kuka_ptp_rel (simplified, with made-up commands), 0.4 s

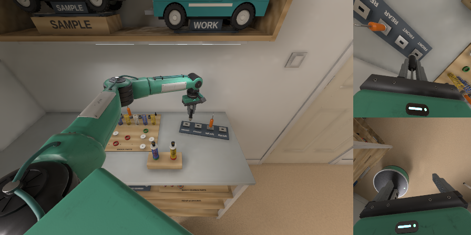R joints 11 78 -16 125 -102 93 -142, 414 -428 144, 0 0 -100, 0 -100 0, 110. L joints 85 36 -93 68 88 -83 81, 728 294 133, 0 0 -100, -76 65 0, 20. Torso joints 662. Base. Head 31 41. Camera 127 42 660, 64 38 -66, 51 -86 0

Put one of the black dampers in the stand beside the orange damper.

R: PTP_REL {A1 -0.06, A2 0.06, A3 0.03, A4 0.07, A5 0.02, A6 -0.05, A7 0.05}
L: PTP_REL {A1 -1.75, A2 -5.98, A3 0.63, A4 -4.36, A5 -1.12, A6 0.69, A7 0.45}
L: GRIP(0.5)
